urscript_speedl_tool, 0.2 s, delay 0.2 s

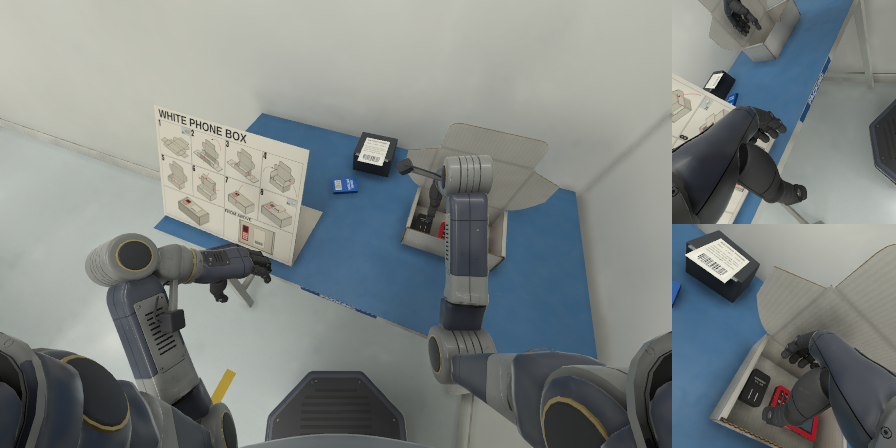R 241 529 432, 0 100 0, 37 0 93, 72, tips 15 3 124, 21 90 125, 4 90 126, -12 90 122, -28 91 109. L -191 550 222, 0 100 0, -86 0 -50, 78, tips 15 0 124, 21 -93 126, 4 -93 125, -13 -94 122, -27 -95 107. Base. Head 0 55. Camera 1444, 0 82 57, 100 0 0

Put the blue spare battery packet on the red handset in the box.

speedl(in_tool([0.111, -0.011, -0.002, 0.01, -0.01, -0.12]), a=5) # right
rq_move(65) # right
set_thumb([0.000, 0.000, 0.000]) # right
set_index([0.000, 0.000, 0.000]) # right
set_middle([0.000, 0.000, 0.000]) # right
set_ring([0.000, 0.000, 0.000]) # right
set_little([0.000, 0.000, 0.000]) # right
speedl(in_tool([-0.002, 0.000, 0.001, 0.00, 0.00, 0.00]), a=5) # left
rq_move(49) # left
set_thumb([0.000, 0.000, 0.000]) # left
set_index([0.000, 0.000, 0.000]) # left
set_middle([0.000, 0.000, 0.000]) # left
set_ring([0.000, 0.000, 0.000]) # left
set_little([0.000, 0.000, 0.000]) # left
set_base([0.002, -0.036, -0.13])
set_head([0.00, 0.00])
